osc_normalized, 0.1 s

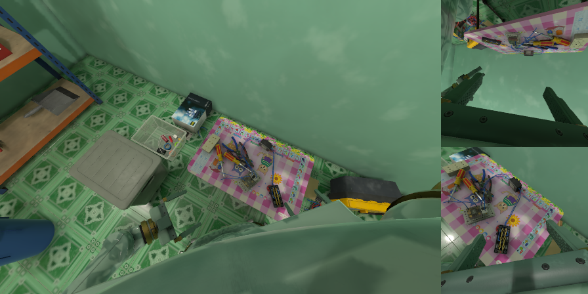R 229 -320 461, 72 -12 -68, 10 -96 28, 110. L 319 83 479, 22 -90 -38, 98 19 10, 110. Camera 280 -17 1043, 38 -11 -92, -29 -96 0

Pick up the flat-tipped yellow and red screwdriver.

[0.006, -0.003, -0.034, 0.000, 0.000, 0.000, -1.00, -0.001, 0.000, -0.033, -0.003, -0.011, 0.000, -1.00]
